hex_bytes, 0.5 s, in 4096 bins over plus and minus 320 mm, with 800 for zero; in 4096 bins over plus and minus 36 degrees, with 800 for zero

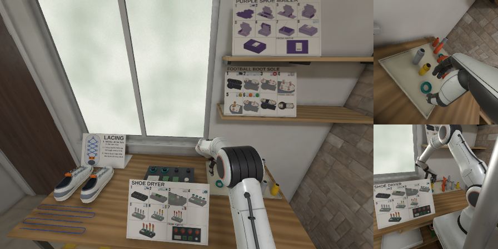R 219 729 686, -1 100 1, 96 1 27, 67, tips 21 22 177, 34 110 178, 9 111 178, -14 57 94, -31 55 85. Base. Camera 853, 0 46 89, 100 0 0

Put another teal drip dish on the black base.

7D785384D80680681E825800800800800800800800800800800800800800800800800800800
